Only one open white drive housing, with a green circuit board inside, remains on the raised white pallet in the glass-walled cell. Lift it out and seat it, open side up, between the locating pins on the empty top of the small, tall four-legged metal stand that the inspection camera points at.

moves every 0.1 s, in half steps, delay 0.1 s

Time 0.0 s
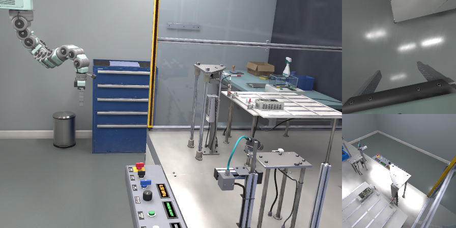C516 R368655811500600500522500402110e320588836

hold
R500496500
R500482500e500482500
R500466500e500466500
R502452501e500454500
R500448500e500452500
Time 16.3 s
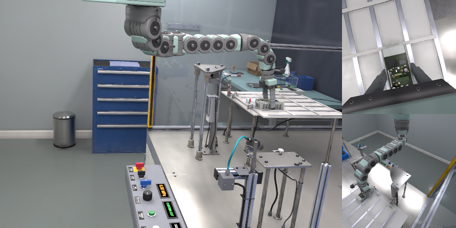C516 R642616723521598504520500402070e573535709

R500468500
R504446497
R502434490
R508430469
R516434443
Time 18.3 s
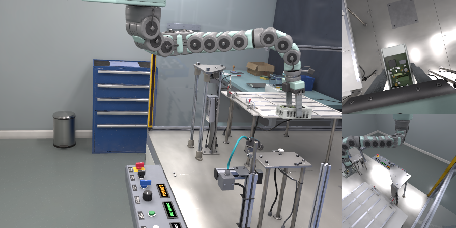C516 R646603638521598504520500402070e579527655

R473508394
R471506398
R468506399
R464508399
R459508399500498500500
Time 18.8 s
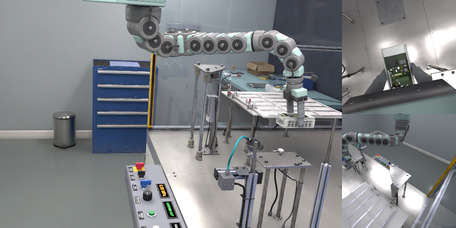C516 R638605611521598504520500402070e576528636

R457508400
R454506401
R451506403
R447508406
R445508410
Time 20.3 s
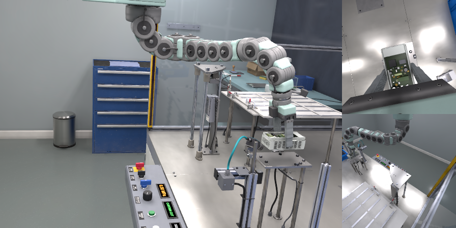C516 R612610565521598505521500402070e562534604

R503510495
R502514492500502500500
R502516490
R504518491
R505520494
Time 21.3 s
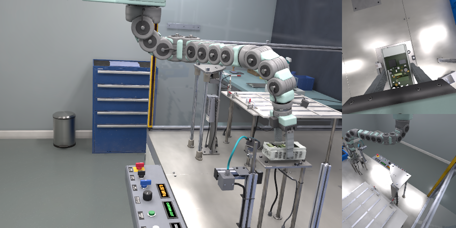C516 R614620562521598505520500402070e563538601

R500510500
R500506500
R500504500
hold
hold
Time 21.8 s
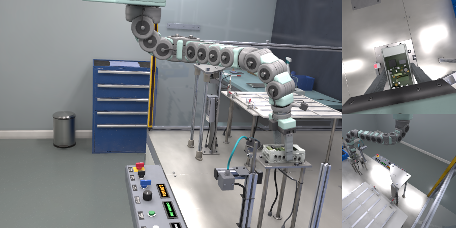C516 R613622562521598504520500402070e563539601

R500502500500500500540
hold
hold
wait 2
R501500498
hold
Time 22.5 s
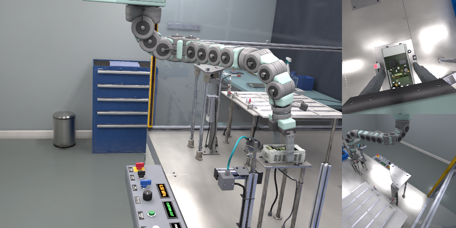C516 R614622562521598504520500402100e563539601

hold
hold
hold
R500498500
R500484500
R500468500
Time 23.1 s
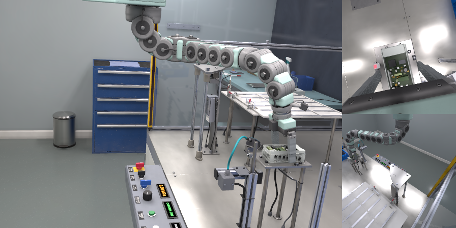C516 R613621562521598504520500402110e563538601

R499450502
R497438501
R497428501
R496422498
R492424498
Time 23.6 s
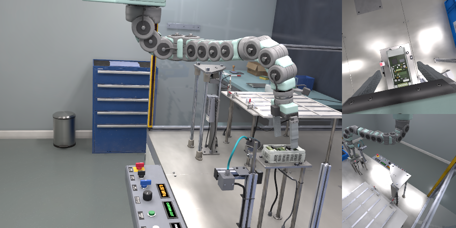C516 R613604562521598504520499402110e563531602

R490430498
R492442498
R496458500
R496478500
Re503486499
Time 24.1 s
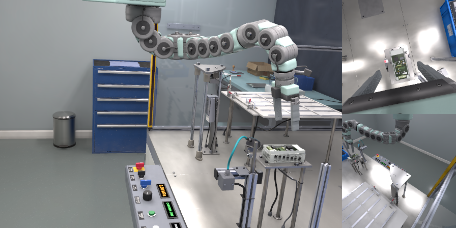C516 R611591562521598504520500402110e562524602

hold
hold
hold
hold
hold
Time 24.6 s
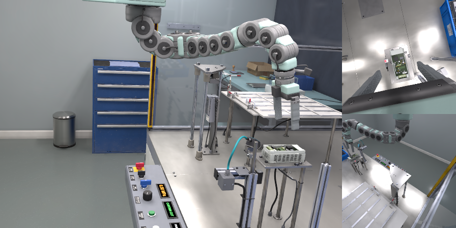C516 R611591562521598504520500402110e562523602

hold
hold
hold
hold
hold
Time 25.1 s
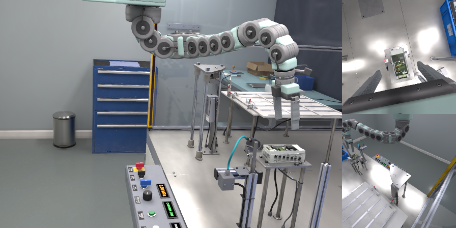C516 R611591562521598504520500402110e562523602

done
